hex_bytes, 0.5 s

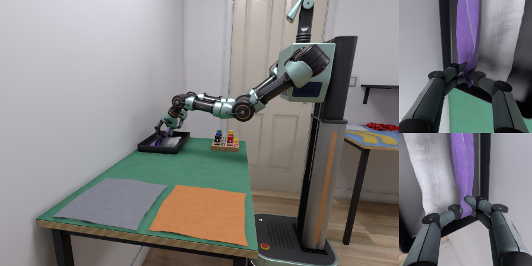R -175 309 1334, -55 84 -4, -83 -54 15, 0, tips 0 -6 142, 12 7 144, -12 7 145. L -208 309 1145, -50 84 23, 83 53 -15, 0, tips 0 11 143, 12 -2 146, -12 -3 144. Base. Camera 386, 0 24 97, 100 -2 0

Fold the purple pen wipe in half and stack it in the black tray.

80C70B7A38C180E823FFF80080080080080080080080080080E8FC7A77417FF7E7FFF800800800800800800800800800800800800
